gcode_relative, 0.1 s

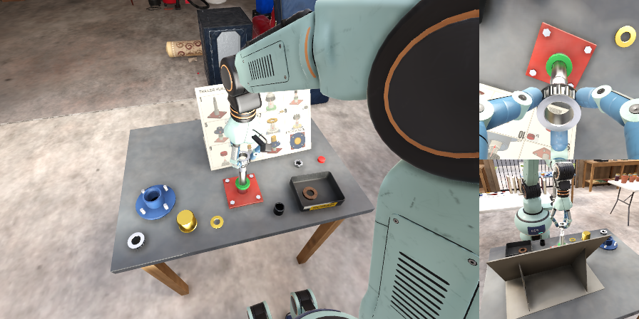R 433 94 189, 1 -1 -100, 14 99 0, 37, tips 0 -27 146, 23 13 147, -23 13 146. Base. Camera 50 193 650, 62 -15 -77, -23 -97 0

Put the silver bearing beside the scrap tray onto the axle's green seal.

G91 G1 X-0.1 Y0.1 Z-5.1 A0.0 B0.0 C0.0 S22.3
